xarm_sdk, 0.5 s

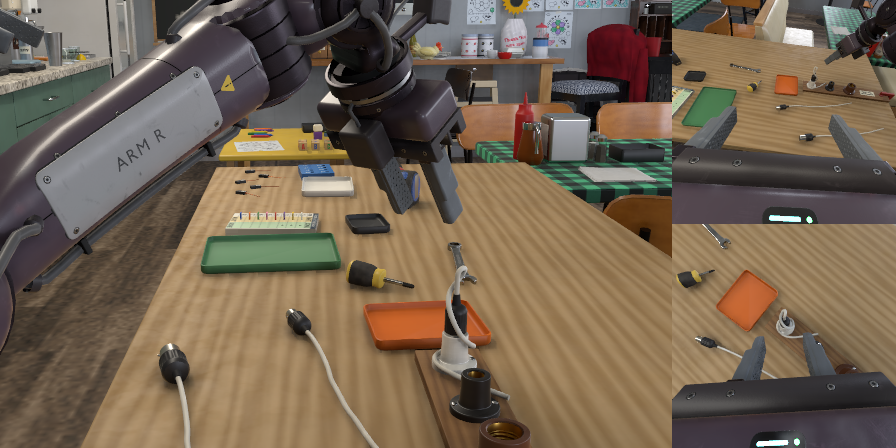R 581 -306 192, 52 -8 -85, -13 -99 1, 44. L 456 97 335, 59 -66 -47, -74 -67 0, 110. Camera -13 -623 357, 79 55 -27, 57 -82 -1
right.set_servo_cartesian([580.9, -305.5, 192.2, 179.2, -32.1, -7.3])
right.set_gripper_position(340)
left.set_servo_cartesian([456.1, 97.1, 335.0, -179.7, -62.2, -48.3])
left.set_gripper_position(850)

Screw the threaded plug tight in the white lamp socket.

right.set_servo_cartesian([546.7, -299.7, 205.3, 178.6, -45.2, -6.9])
left.set_servo_cartesian([455.4, 98.0, 335.3, -179.5, -62.2, -48.5])
